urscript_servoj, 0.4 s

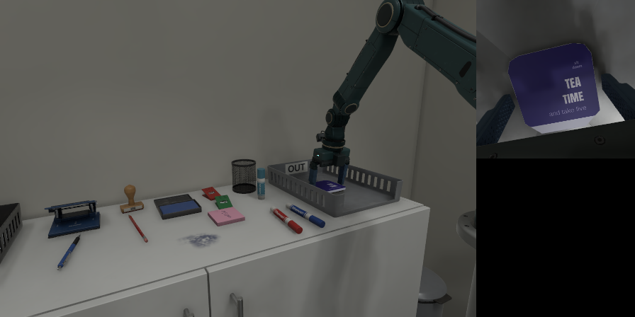R joints 56 50 93 -2 29 -10, 311 -443 25, 10 -10 -99, -70 -71 0, 110. Camera 262 501 328, 34 -91 -23, -94 -35 -3
servoj([0.9719, 0.8698, 1.6296, -0.0282, 0.4992, -0.1772])
rq_move(0)

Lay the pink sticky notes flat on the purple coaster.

servoj([0.9706, 0.8504, 1.6313, -0.0260, 0.5163, -0.1767])
rq_move(46)
